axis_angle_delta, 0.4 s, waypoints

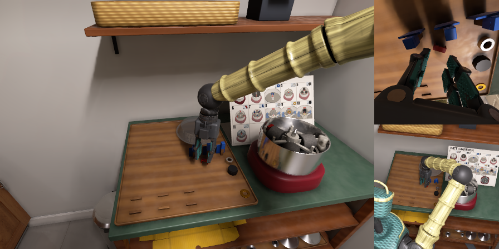R 666 18 71, -13 3 -99, -22 -98 0, 36. Base. Head 8 34. Camera 138 12 565, 82 11 -56, 14 -99 0

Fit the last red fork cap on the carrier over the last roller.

position: 0.0 0.0 -3.0; rotation: 0.02 0.04 1.00 0.5; gripper: 3.9
base: 0.0 0.0 0.0
head: -0.1 0.0
